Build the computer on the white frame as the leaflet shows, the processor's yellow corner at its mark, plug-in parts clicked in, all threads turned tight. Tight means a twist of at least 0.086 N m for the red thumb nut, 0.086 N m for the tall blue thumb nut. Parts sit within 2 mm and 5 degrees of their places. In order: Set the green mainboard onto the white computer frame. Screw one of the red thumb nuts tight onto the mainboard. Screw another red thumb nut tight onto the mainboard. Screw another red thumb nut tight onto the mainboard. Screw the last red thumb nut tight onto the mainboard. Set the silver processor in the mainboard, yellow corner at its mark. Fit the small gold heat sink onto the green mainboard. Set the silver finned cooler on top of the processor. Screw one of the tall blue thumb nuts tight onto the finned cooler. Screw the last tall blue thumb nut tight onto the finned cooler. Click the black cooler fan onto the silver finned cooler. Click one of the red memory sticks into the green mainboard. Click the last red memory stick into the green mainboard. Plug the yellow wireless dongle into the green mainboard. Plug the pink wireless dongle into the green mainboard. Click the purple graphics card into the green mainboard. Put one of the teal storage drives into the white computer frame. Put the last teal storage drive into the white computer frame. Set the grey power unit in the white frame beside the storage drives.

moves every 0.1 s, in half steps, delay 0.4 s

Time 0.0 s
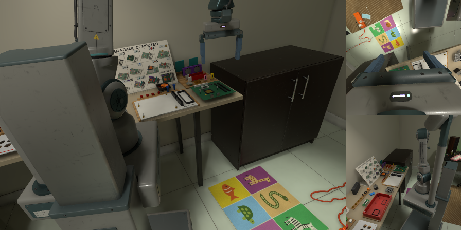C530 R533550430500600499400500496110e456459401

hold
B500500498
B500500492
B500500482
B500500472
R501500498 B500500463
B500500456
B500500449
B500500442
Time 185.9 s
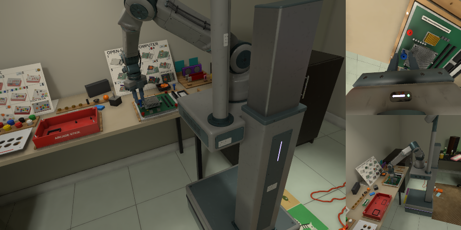C530 R442611489501600500563499578027e480493432

R503500502500390500500e493506519
R501500503500392500500
R502502504500392500500
R502502504500392500500
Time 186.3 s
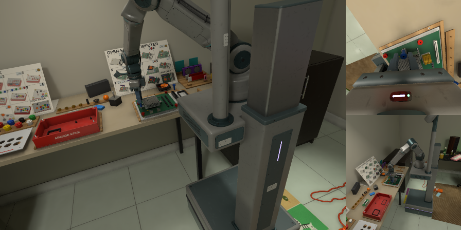C530 R442611489501600500489500599027e484487441

R503502502498390499500
R502502501498390499500
R502500501500392500500
R502500501499392502500
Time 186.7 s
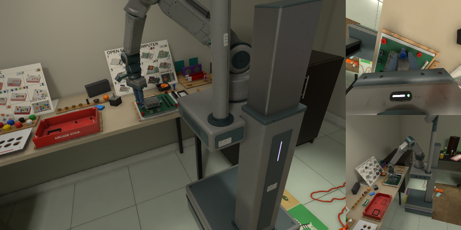C530 R442611489501600501422500563027e487484448

R504502500500392500500
R503502502500392500500
R502502501500390500500
R502502501498390499500
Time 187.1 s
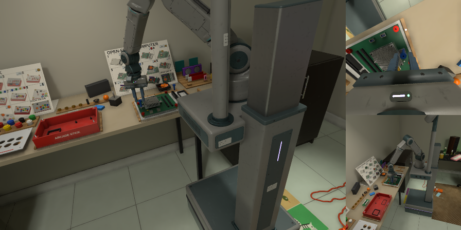C530 R442611489501600500401501489027e490482457

R502502501498392499500
R502502501500392500500
R503502499500392500500e489518522
R504502500500392500500
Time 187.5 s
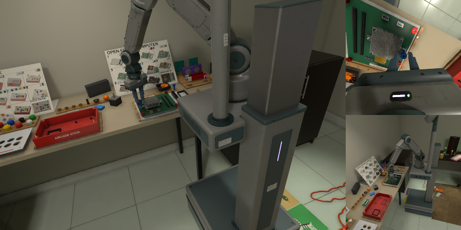C530 R442611489501600500438501422027e494480465

R503502499500390500500
R503502502500390500500
R503502502498392499500
R503502499498392499500
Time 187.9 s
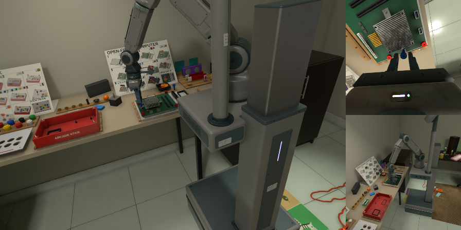C530 R442611489501600500511500401027e496480472

R503502499499392502500
R504502500499392502500e488524528
R503502502500392500500
R502502501500390500500
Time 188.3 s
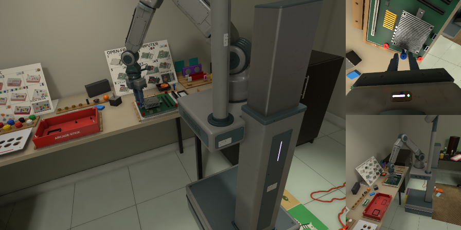C530 R442611489501600500578499438027e499481480

R502502501500398500500
R503502502500434500500
hold
R502500501499496502500
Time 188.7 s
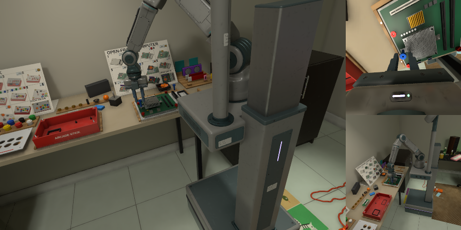C530 R442611489501600500599499511027e502483488

hold
hold
R503502499500500500485
hold
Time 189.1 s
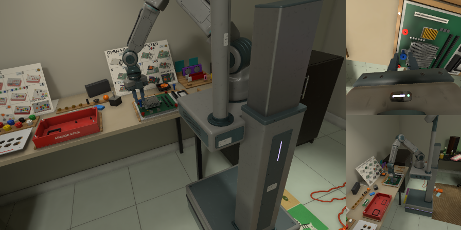C530 R442612489501600500582499557027e504485493

hold
hold
R504502500500502500494
hold
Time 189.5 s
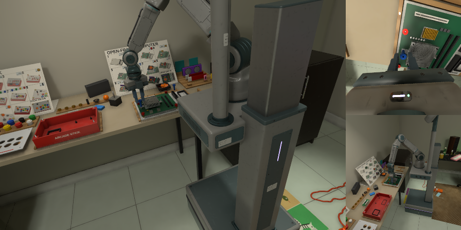C530 R442611489501600500582500557017e504485493

R503502502500508500500
R503502502500542500500
R503502502500582500500
R502502501498606499500
R502502501498610499500
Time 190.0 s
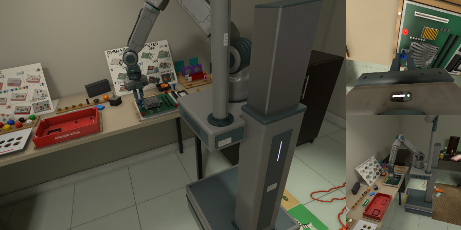C530 R442611489500600500583500556017e504485493

R503502502500608500500
R503502502500608500500
R503502502500610500500
R503502502500610500500e457512448
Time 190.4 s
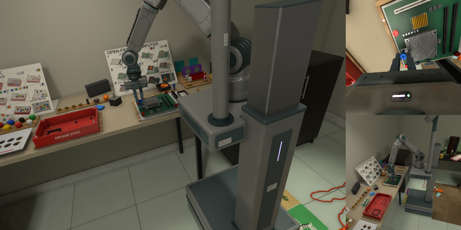C530 R442612489501600499600499500017e502483488

R503502502500608500500
R503502502501608498500
R503502502500610500500
R503502502500610500500
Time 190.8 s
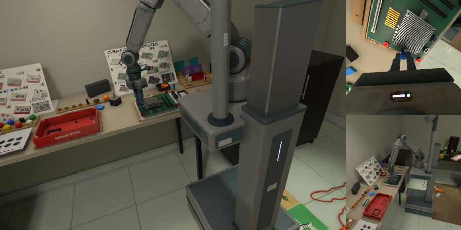C530 R442612489500600499571499430017e500481481

R503502502500608500500
R505502503500608500500
R505502503498610499500
R505502503498610499500
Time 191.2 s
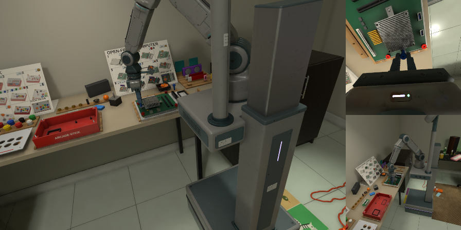C530 R442612489500600500500500400017e496480472

R505502503500608500500
R505502503500608500500e460526443
R505502503500608500500
R505502503500610500500
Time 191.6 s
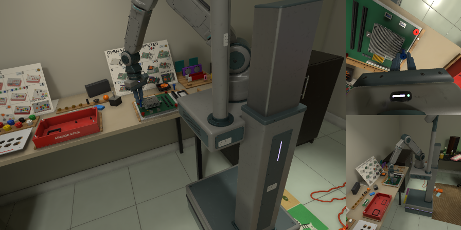C530 R442612489501600500429500429017e493481465

R506502501500610500500
R506502501500608500500
R504502500500608500500
R504502500500610500500
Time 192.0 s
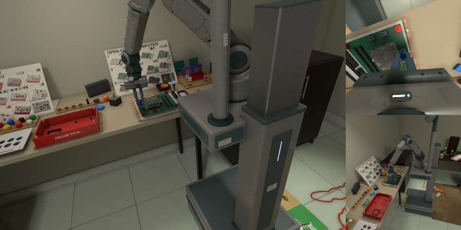C530 R442612489500600500400500499017e490482457

R504502500500610500500
R503502499500610500500
R503502499500610500500
R502502501500610500500e465550442
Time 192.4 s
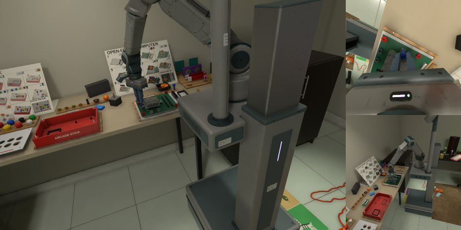C530 R442611489500600500429500570016e487484449

R502502501500610500500
R502502501500612500500
R503502502500612500500
R503502502500604500500
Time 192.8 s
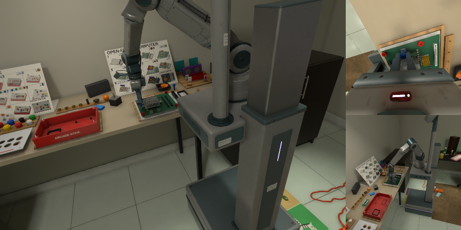C530 R442611489501600500499500600016e484488441

R503502502500566500500
hold
R503502502500506500500
hold
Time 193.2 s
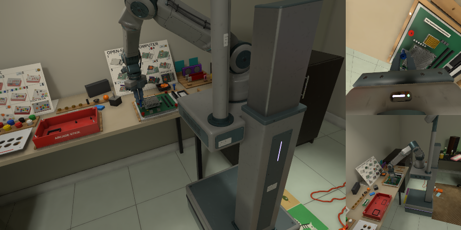C530 R442611489501600500570500572016e480493433

R503502502500502500510
hold
hold
hold
